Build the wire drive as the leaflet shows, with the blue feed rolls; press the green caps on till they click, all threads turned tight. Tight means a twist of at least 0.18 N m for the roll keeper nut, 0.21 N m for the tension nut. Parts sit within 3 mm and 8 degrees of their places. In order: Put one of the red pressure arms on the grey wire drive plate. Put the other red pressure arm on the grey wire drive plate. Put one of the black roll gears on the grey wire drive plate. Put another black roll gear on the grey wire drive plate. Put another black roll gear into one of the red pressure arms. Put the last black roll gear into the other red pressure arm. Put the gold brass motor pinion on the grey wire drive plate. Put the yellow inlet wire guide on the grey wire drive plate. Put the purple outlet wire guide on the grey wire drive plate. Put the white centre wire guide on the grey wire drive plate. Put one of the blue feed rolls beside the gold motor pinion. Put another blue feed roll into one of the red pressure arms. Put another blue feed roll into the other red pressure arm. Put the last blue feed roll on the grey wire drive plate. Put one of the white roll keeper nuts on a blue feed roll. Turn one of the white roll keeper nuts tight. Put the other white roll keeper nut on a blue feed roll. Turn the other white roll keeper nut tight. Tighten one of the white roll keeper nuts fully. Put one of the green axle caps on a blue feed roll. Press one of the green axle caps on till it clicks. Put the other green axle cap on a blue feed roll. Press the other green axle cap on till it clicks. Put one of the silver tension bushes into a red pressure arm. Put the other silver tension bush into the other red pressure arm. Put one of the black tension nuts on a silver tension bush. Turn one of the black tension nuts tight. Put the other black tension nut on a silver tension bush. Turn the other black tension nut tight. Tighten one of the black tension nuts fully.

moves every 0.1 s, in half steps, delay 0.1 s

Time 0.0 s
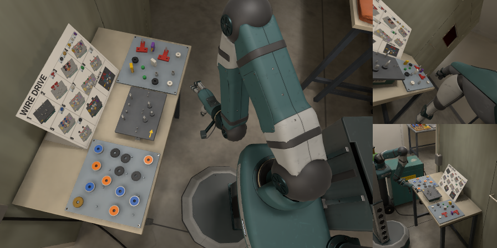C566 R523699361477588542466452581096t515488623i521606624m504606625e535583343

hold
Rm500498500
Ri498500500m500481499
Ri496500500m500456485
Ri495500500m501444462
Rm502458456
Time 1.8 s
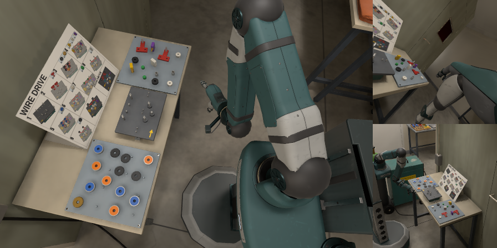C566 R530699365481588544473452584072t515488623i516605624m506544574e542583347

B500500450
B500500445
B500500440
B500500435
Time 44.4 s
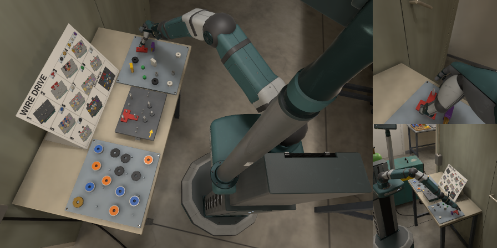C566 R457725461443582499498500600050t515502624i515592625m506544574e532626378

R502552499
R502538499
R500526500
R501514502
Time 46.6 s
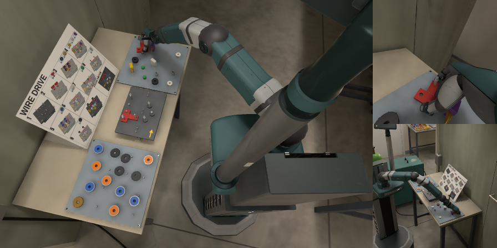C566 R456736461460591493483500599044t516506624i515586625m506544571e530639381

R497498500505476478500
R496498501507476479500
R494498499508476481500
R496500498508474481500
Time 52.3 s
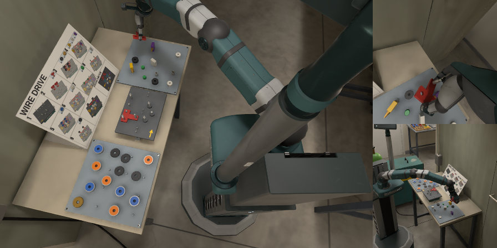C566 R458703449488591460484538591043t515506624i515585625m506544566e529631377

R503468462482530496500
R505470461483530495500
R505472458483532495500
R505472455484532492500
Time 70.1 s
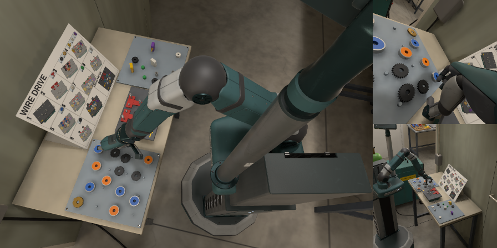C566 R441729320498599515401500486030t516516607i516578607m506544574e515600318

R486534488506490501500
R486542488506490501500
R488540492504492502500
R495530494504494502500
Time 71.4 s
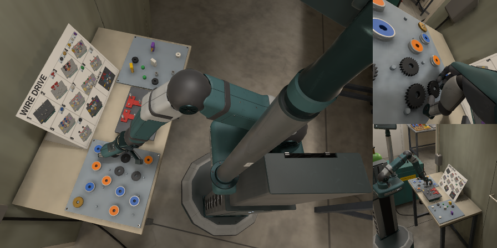C566 R437740318496598519402500478024t516519606i517573607m506544574e508610317

Ri500500501
Rt500499500i500499499
Rt499501499i500497498m500500497
Rt500502499i501495498
Rt500504499i501495499m500500497
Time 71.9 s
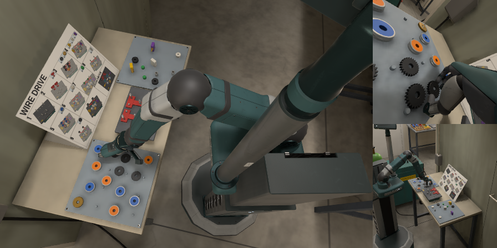C566 R437740318496598519402500478022t517521607i517572608m506544574e508610317

Rm500500497
Rt500504499m500500497
Rm500500497
R500496500i500495499m500500497
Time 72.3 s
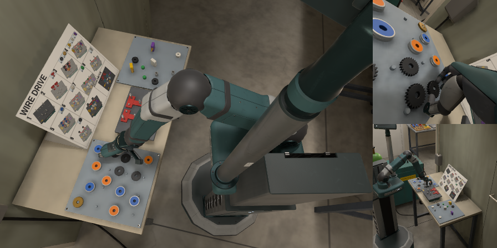C566 R437740318496598519402500478021t516521607i517570607m506544569e508610317

R500480500i500496499m500500497
R501462502t500502499i500497499m500500497
R504442512500502500500i500498499m500500499
R507428525500504500500t500501499m500500501
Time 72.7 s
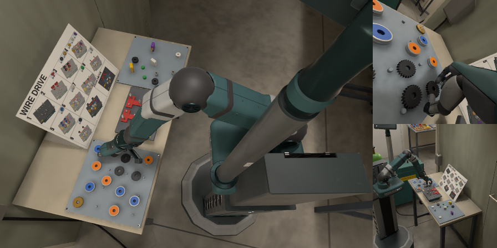C566 R437736318496598519402500478020t516522607i517570608m506544566e510607317

R510426545500510500500i500497499m500500502
R515434564500514500500t500501499
R521446581500516500500t500502499
R522456589500518500500i501496498m500501499
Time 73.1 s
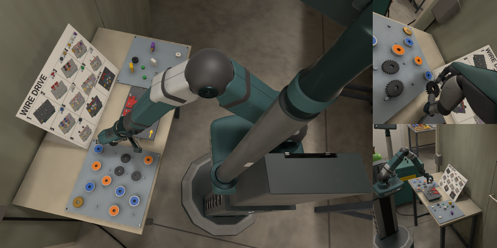C566 R440721327497598519401500485020t517522606i517571608m506544567e519596321

R522466595502520499500t500503499i501495498m500501498
R523474599502520499500m500500497
R524480601502520499500m500500497
R527484601500520500500
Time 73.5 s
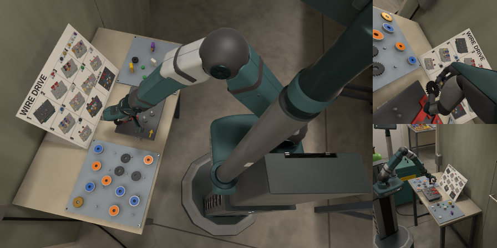C566 R444713347499598519400500499020t517522607i517570608m506545565e525590328

R527486601500520500500
R525488603500520500500
R525492603502520499500
R526496604502520499500
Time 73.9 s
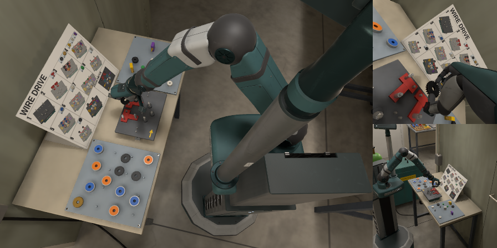C566 R450710369503598519401500515020t517522607i517570608m506545563e529589337

R528498603500520500500
R528498603500520500500
R526500604502518499500
R527502601502518499500
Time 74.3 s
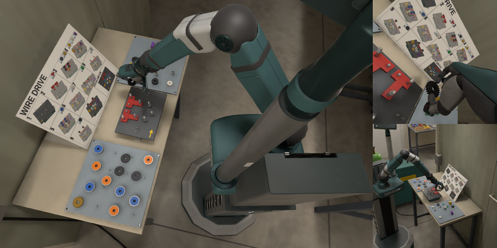C566 R455709391506598518405500530020t517522607i517570608m506545563e531591345

R527504601501518502500
R528504600501516502500
R528506600502516499500
R527506601500516500500
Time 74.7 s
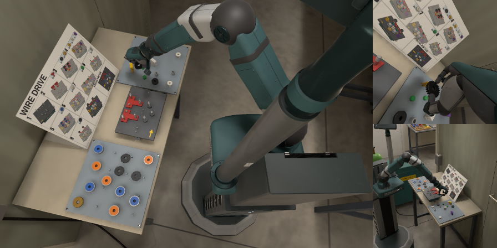C566 R460710412508598517409500542020t517522607i517570608m506545563e533596355

R527506601501516502500
R527508598501514502500
R525508593500514500500
R523508584500512500500
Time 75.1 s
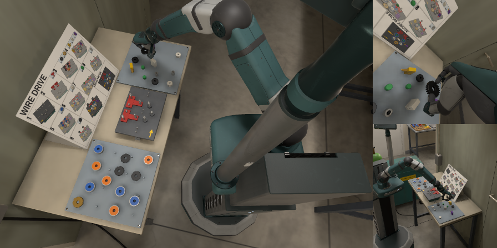C566 R465712432510598516414501552020t517522607i517570608m506545563e534603365

R520508571503510500500
R518506558503506500500
R510502533
R506500511500502500500
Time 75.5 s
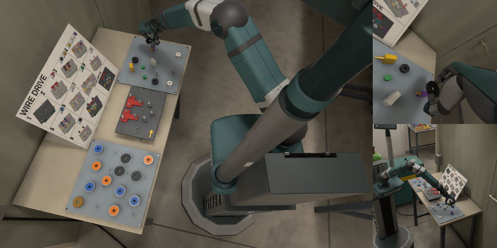C566 R470714450512598515419501559020t517522607i517570608m506545563e535611372

hold
hold
hold
B494500500
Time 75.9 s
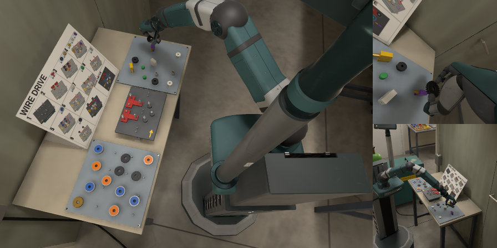C566 R471714451512598515420501560020t517522607i517570608m506545563e535611373

B484500500
R499496496 B474500500
B463500500
B454500500
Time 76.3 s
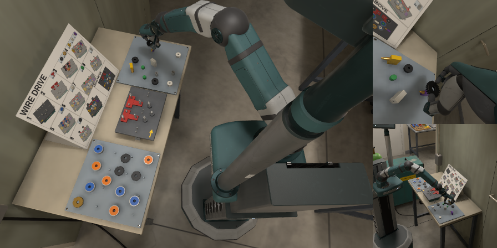C566 R470714443512598515420501560020t517522607i517570608m506545563e535611366

B447500500
B441500500
B437500499
B435500499
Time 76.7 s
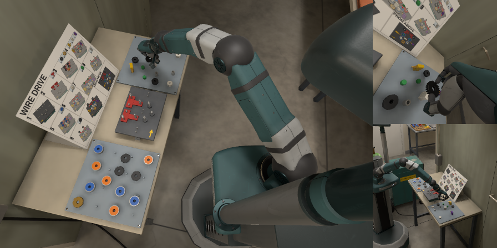C566 R471714419512598515420501560020t517522607i517570608m506545563e536611343

B434500500
B436500500
B440500500
B446500500
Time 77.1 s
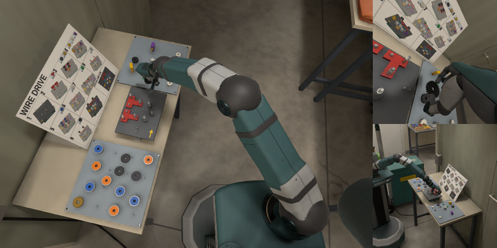C566 R471714390512598515420501560020t517522607i517570608m506545563e536611315

B453500500
B461500499
B471500500
B482500500
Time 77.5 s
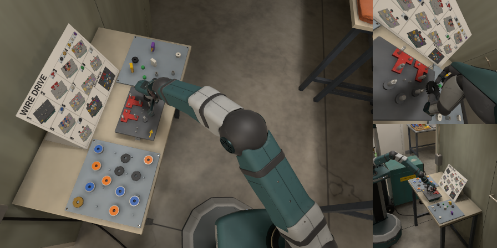C566 R472714371512598515420501560020t517522607i517570608m506545563e537611294

hold
hold
hold
hold
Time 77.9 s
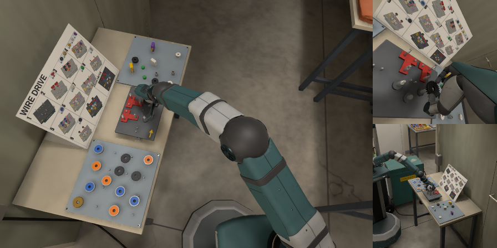C566 R472714368512598515420501560020t517522607i517570608m506545563e537611289

hold
R501500502498506504500
R502502503493518513500
R503504500489528519500
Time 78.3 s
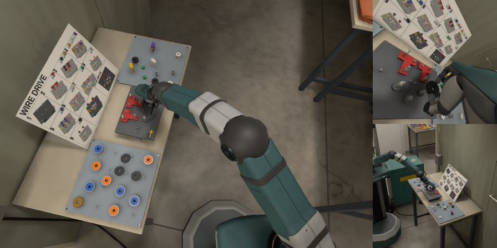C566 R472714368510599513422499563020t517522607i517570608m506545563e537611289

R503504500489530519500
R501506502491522515500
R503510500
R503510500
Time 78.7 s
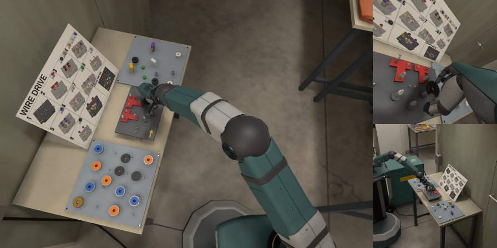C566 R472716368500600505435496576020t517522607i517570608m506545563e537612290

R500510500
R500510500
R500510500
R500510500
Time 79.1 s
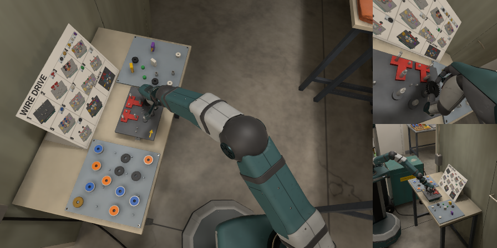C566 R472718368500600505435496576020t517522607i517570608m506545563e537613290

R500510500
R500510500
R500510500
R502512499
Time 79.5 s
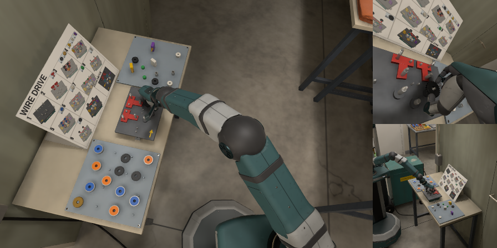C566 R472720368500600505435496576020t517522607i517570608m506545563e536614291

R500512500
R500510500
R500510500
R500512500
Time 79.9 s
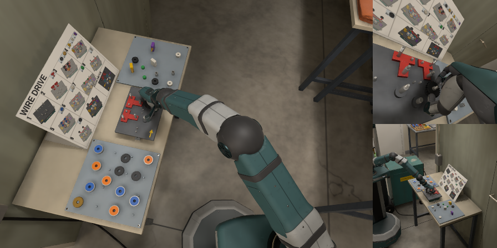C566 R472723368500600505435496576020t516522607i517571608m506545563e536616292

R500512500
R502508499
hold
hold
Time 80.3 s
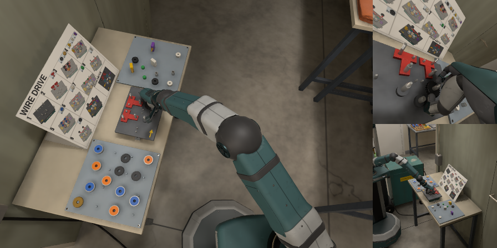C566 R472725368500600505435496576020t516522607i517571608m506545563e536617292

R500500500i501496499
Rt500501500i500498500
Rt500499500i500501500
Rt500497500i500503500
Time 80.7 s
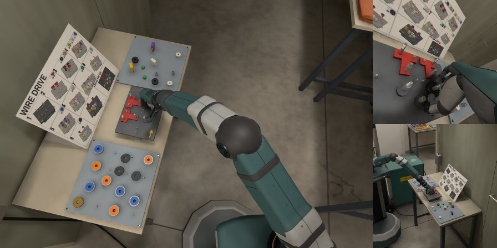C566 R472725368500600505435496576020t516522607i517571608m506545563e536618292

Rt499495500i500505499
Ri499504500m500499504
Rt500498500m500499507
R500500500m500498507
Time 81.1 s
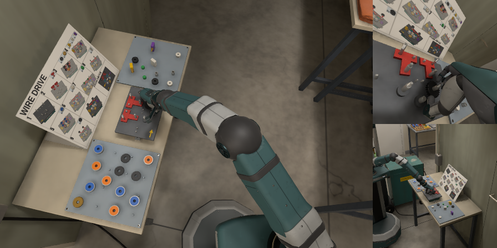C566 R472725368500600505435496576027t516518607i516575608m506544565e536618292

Rm500500503
Rm500500503
Rm500500504
Rm500500504
Rm500501504
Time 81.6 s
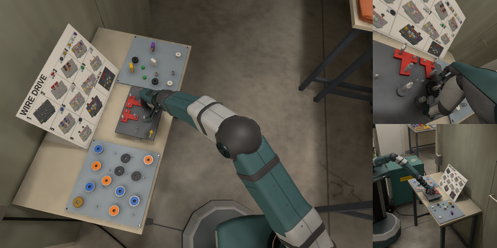C566 R472725368500600505435496576026t516518607i516575608m506543571e536618292

R500498500t500498500i500503499
R502484499m500501502
R499466496498502501500i500502500
R494454479
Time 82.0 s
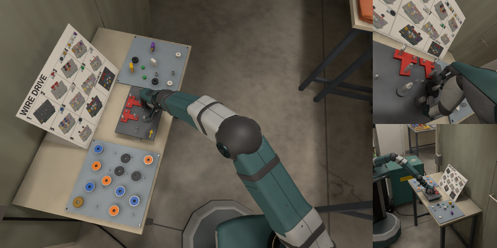C566 R472724368500600505435496576029t516516607i516577607m506544575e536617292

R486454457497498502500m500500499
R478472433497496502500
R473492417495494504500
R469508410494494502500
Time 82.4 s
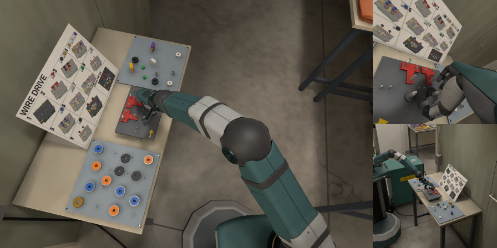C566 R469715359498600503435496576030t516516607i516578608m506544575e536608286

R469516410494494502500
R469524410494494502500
R469530410494492502500
R469530412494492502500
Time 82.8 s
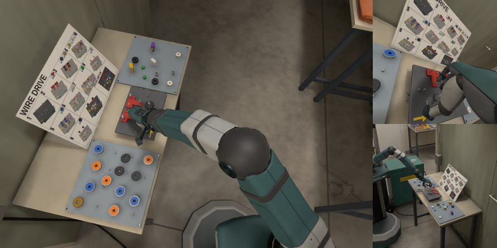C566 R463719339495600499431497572030t516516607i516578608m506544575e533604279

R470530417494492502500
R473530424494494502500
R478528433494494502500
R481524447
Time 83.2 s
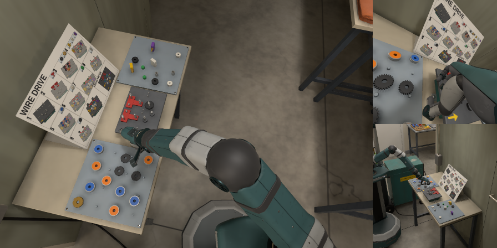C566 R457725321494600495427499569030t516516607i516578608m506544575e527605274

R485518458498496501500
R490510475
hold
R500500497500500500500
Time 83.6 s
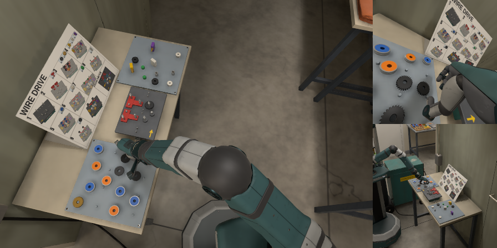C566 R454729313493600493425500566030t516516607i516578608m506544575e524606271

hold
hold
hold
R492518499
R483536498500498500500
